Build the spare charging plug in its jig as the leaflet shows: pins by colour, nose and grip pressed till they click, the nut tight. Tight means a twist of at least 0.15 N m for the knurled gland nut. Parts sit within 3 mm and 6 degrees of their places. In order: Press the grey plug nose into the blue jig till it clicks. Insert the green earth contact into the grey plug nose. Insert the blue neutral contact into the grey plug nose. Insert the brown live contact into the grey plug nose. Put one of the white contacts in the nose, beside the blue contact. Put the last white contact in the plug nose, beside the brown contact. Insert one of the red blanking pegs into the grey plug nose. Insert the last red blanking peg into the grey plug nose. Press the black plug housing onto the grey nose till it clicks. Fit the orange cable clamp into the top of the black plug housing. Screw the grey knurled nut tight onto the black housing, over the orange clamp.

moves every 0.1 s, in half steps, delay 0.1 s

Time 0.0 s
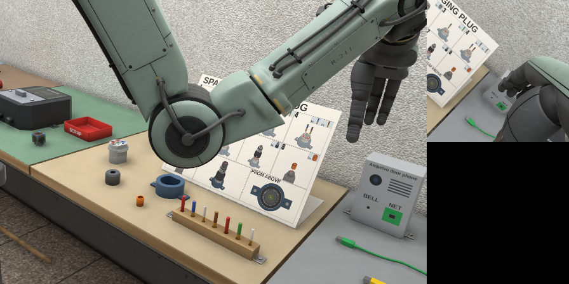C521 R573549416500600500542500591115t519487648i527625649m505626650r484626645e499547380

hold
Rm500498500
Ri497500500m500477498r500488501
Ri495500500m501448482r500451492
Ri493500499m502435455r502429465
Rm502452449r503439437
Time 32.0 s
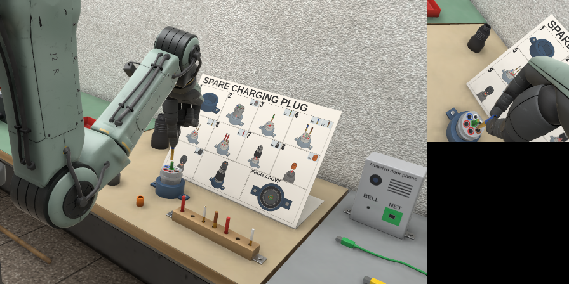C521 R488588477500600499518501598000t519546648i522567650m508554575r486551567e454578385

R493524512
R499512503
hold
hold
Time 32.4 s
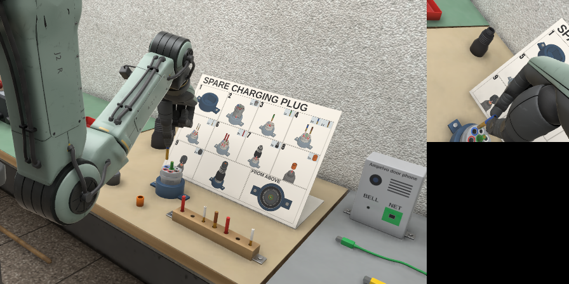C521 R486591480500600500517500598000t519546648i522567650m508554575r486551567e453578384

hold
R501504497
R503506496
R505508496
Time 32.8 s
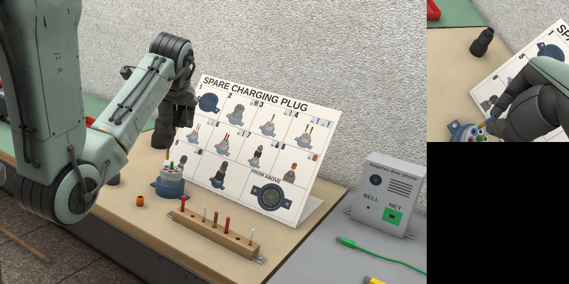C521 R486592480500600500517500598000t519546648i522567650m508554575r486551567e453578383

R503510496
R500512500
R498512501
R500510500
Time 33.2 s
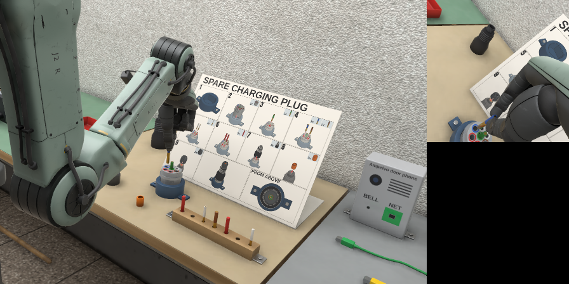C521 R487594480500600500518500598000t519546648i522567650m508554575r486551567e452579382

R500510500
R500512500
R500512500
R500510500
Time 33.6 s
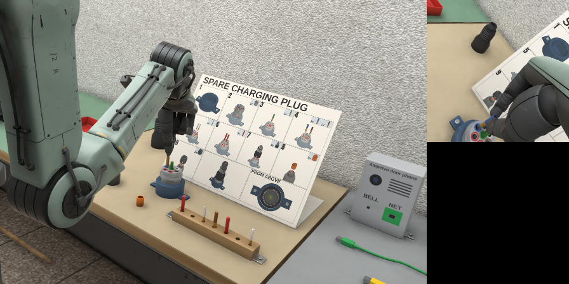C521 R487597480500600500518500598000t519546648i522567650m508554575r486551567e452579381

R499510498
R499512498
R499512498
R499510498
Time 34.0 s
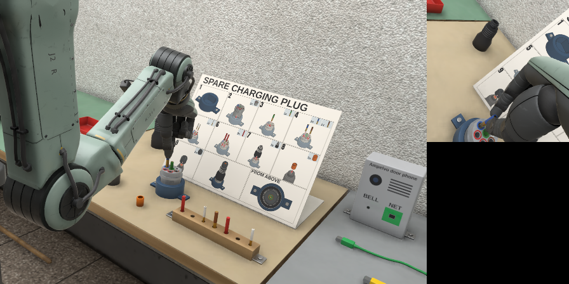C521 R487599480500600500518500598000t519546648i522567650m508554575r486551567e451579380

R499510498
R500512500
R500512500t502510497
R500510500
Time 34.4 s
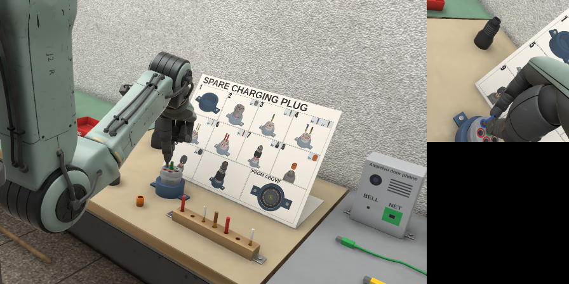C521 R487602480500600500517500598000t519546648i522567650m508554575r486551567e450579378

R500510500
R500510500
R500510500
R500508500
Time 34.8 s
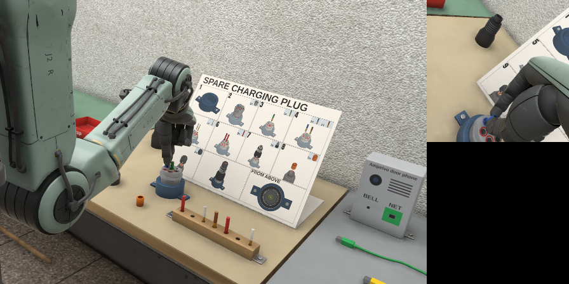C521 R487604480500600500518500598000t520546648i522567650m508554575r486551567e450579378

hold
hold
Rt502509497i501491497
Rt501504499i501496499
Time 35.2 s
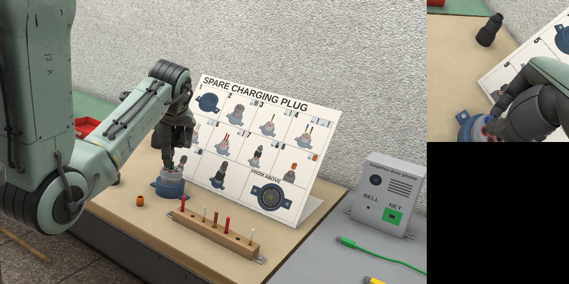C521 R487605480500600500518500598000t520546648i522567650m508554575r486551567e450579377

Rt499500500i500501500
Rt500499500
Rt500499500
Rt500499500i500501500
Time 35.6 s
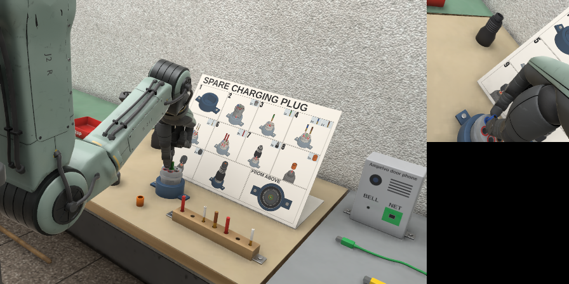C521 R487605480500600500518500598000t520544649i522569650m508554575r486551567e450579377

Rt500498500
Rt500496500i499504500
hold
Rt500497500m500499506r500498505
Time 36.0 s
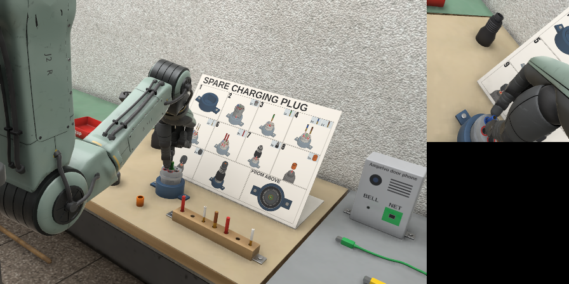C521 R487605480500600500518500598003t519541649i521572650m508554575r486551567e450579377

Rm500499505r500499506
Rt500499500i500501500m500499509r500499506
Rm500500504r500499507
R501488497r500499506
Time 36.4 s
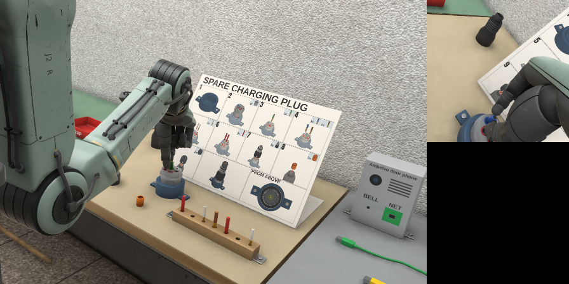C521 R487605480500600500518500598005t519539649i521574650m509553584r487550574e450579377

R502470495m499500503r500499505
R515460477
R534464452
R548474430m500500503
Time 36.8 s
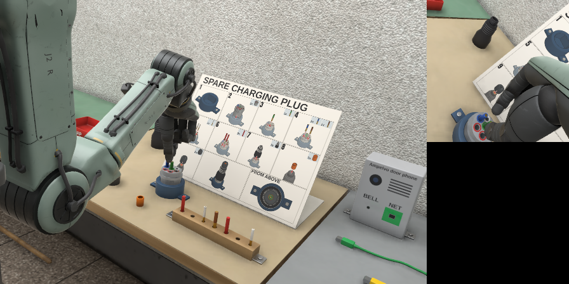C521 R490598474500600500518500598005t519539649i521574650m508553586r487549579e450579377

R554484420500502500500
R555498417
R555516417m500500502
R558526418498500501500m500500501
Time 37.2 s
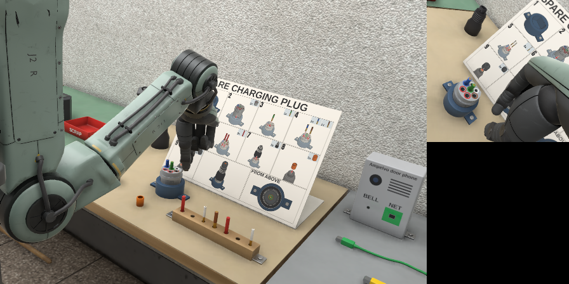C521 R502597456500600501518499598005t519539649i521574650m508553589r487549579e446579372

R557530416
R556526419
R555522422
R542526437
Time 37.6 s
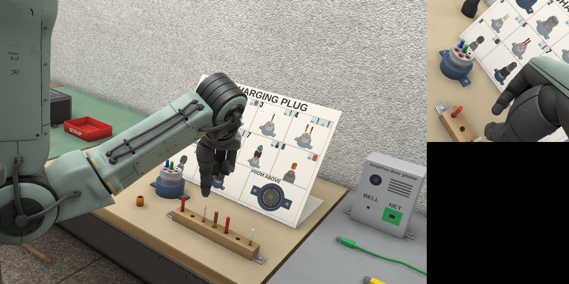C521 R515602438499600502518499598005t519539649i521574650m508553589r487549579e443579372

R526536463
R512540483497498499500
R504534494
R500522500
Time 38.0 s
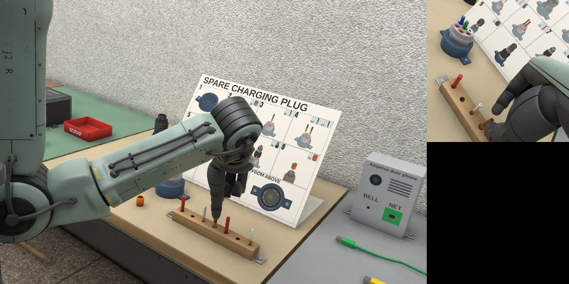C521 R518610433499600501517499598005t519539649i521574650m508553589r487549579e442579372

R500510500
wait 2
Ri500499500
Rt500504500i500496500
Rt500505500i500495500
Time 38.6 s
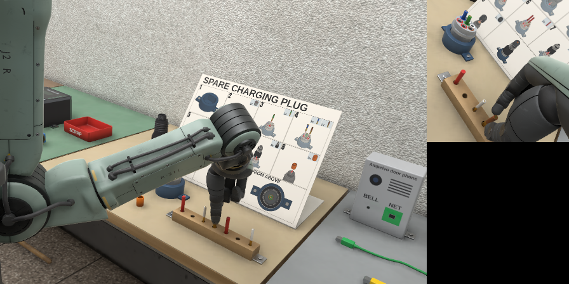C521 R518611433500600500518500598005t519539649i521574650m508553589r487549579e441579372

Ri501495500
Rt500505500i501494500
Rt500504500i501494500
Rt500501499i500498499
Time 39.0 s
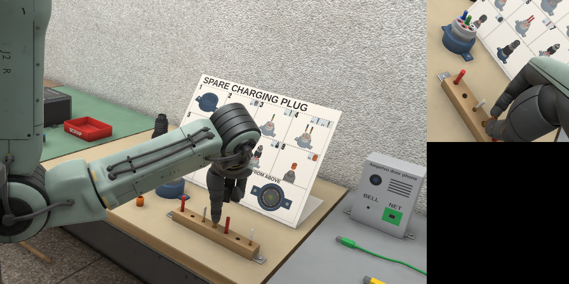C521 R518611433500600500518500598000t520544649i522568651m508553589r487549579e441579372

Rt501505498i501495498m500500499r500500499
Rt501509496i501492496m500500496r500500496
Rt501510497i501490497
Rt501510497m500500496r500500496
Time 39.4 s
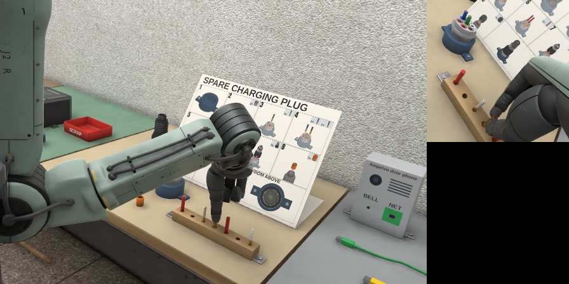C521 R518611433500600500518500598000t520545648i522567650m508553587r487549577e441579372

R500488500m500500496r500500497
R500472500m500500496r500500497
R501454502i502490496m500500496r500501497
R497438504
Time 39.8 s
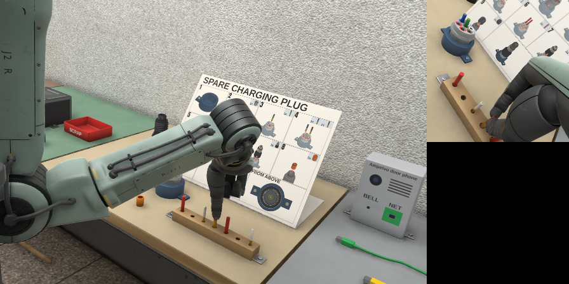C521 R518605433500600501518499598000t519545648i522567650m508553582r487549572e443579373

R489432519m500500496r500501497
R477432540
R464448562i501491497m500500497r500501497
R456470578m500501497
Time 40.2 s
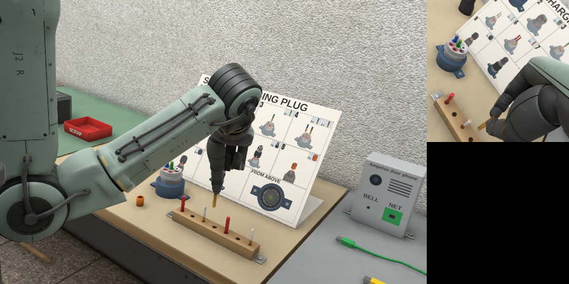C521 R515593439500600500518500598000t519545648i522567650m508553578r487550570e449579375

R451484582
R450490585r500501499
R452492584
R452492584
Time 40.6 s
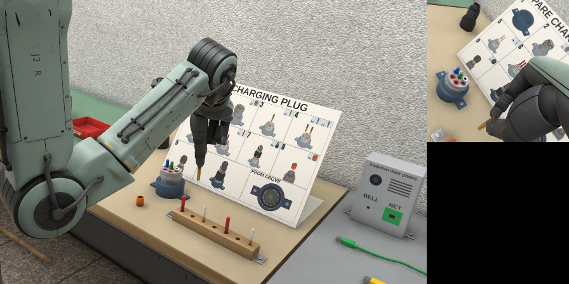C521 R503589460500600499518501598000t519545648i522567650m508554576r487551568e452579378

R455494580
R459498571
R469508551
R484522526
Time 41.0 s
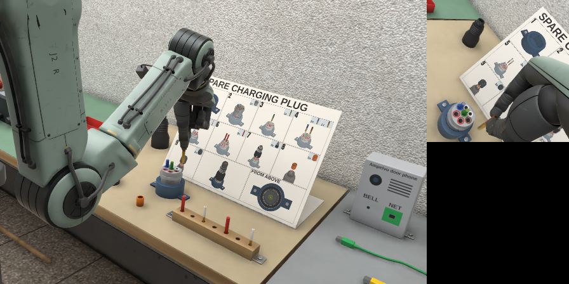C521 R494588474500600499518501598000t519545648i522567650m508554576r487552568e454578384

R495522509
hold
R500502500500500500500
hold
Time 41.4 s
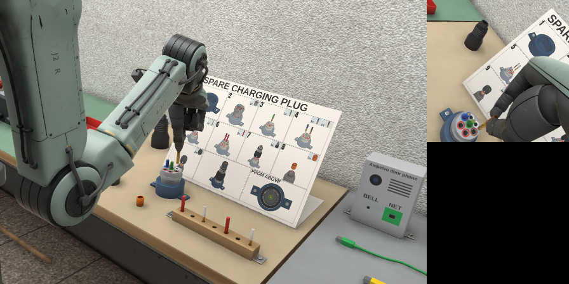C521 R493591476500600500518500598000t519545648i522567650m508554576r487552568e454578383

hold
R499502498
R498508496
R499510498502500499500
